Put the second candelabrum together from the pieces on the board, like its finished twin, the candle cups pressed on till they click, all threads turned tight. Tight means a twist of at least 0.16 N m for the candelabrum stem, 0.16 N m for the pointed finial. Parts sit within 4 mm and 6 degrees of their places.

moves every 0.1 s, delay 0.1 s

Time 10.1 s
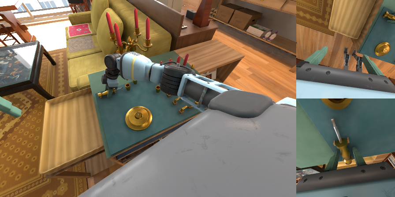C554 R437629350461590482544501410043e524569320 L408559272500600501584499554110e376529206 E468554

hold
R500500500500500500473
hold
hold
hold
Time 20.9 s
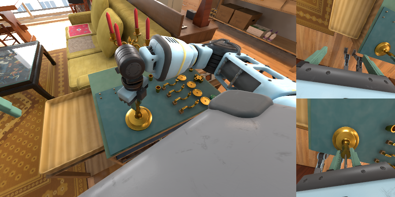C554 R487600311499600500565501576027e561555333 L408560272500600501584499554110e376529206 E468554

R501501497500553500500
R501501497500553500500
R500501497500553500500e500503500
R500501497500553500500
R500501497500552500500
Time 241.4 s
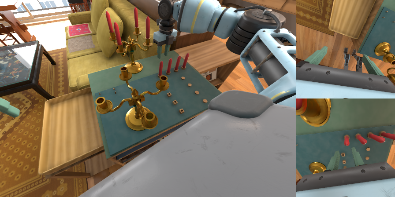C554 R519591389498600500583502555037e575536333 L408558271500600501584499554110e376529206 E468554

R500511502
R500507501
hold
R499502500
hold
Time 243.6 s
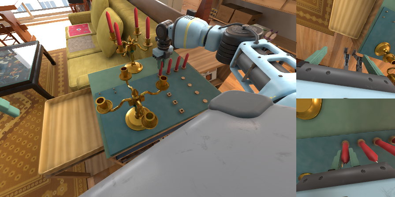C554 R519612391499600500583501556020e571545334 L408558271500600501584499554110e376529206 E468554

hold
hold
R500490500
R500479500
R499467499
R499459497
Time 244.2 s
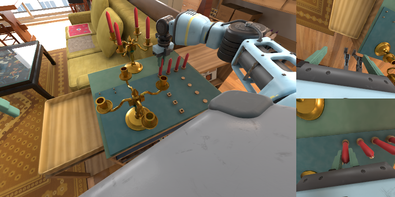C554 R519606391499600500583501556020e571543334 L408558271500600501584499554110e376529206 E468554

R497452495
R494451492e501477499
R491451487e501474498
R488453482
R486456478
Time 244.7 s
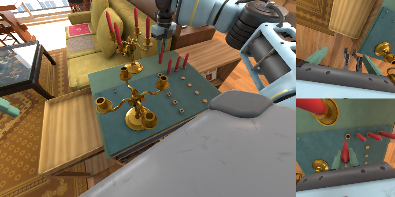C554 R516580386499600500583500556020e573532333 L408558271500600501584499554110e376529206 E468554

R483460474
R480464469500500499500
R478469465
R476474462e493485498
R474478461e491486498
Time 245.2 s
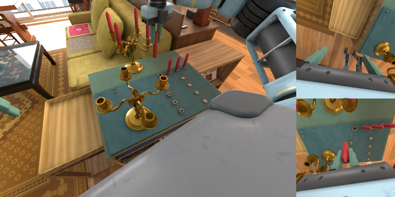C554 R506560370500600501583499555020e572524332 L408559271500600501584499554110e376529206 E468554

R474483459500500499500e490489498
R473486458e488490498
R473489458e485490498
R472490457
R472490457500500500500
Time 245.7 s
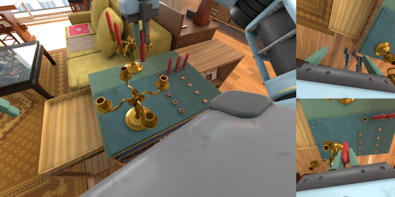C554 R492552347501600501583498555020e566517331 L408558271500600501584499554110e376529206 E468554

R472490457
R473490457500500499500
R473491457e473486493
R472490457
R472490457
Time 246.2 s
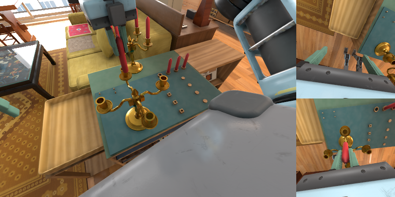C554 R477547323503600502583497555020e553511329 L408558271500600501584499554110e376529206 E468554

R473491457500500500500
R473491457
R474494459e468487484
R477499464500500500500
R486506479
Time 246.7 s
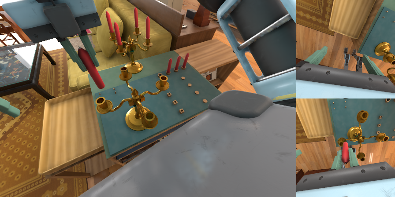C554 R463543300503600502583496555020e536505322 L408559271500600501584499554110e376529206 E468554

R495511492500500500500
R500511500
R500507500
R500503500
R500502500
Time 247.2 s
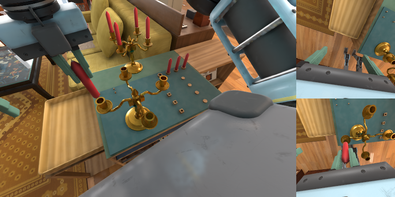C554 R461547296503600502583496555020e531506321 L408558271500600501584499554110e376529206 E468554

hold
hold
hold
R500507500500500499500
R500514501
R500515501
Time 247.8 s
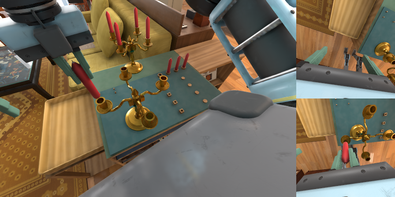C554 R461549297504600502583496555020e531507321 L408558271500600501584499554110e376529206 E468554

R500511501
R501509500
R501508500
R500509500
R500509500
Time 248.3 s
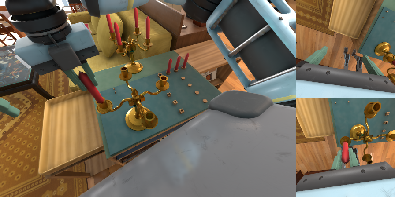C554 R461555297504600502583496555020e531510322 L408558271500600501584499554110e376529206 E468554

R500509500
R501508501
R501505500
R500502500
hold
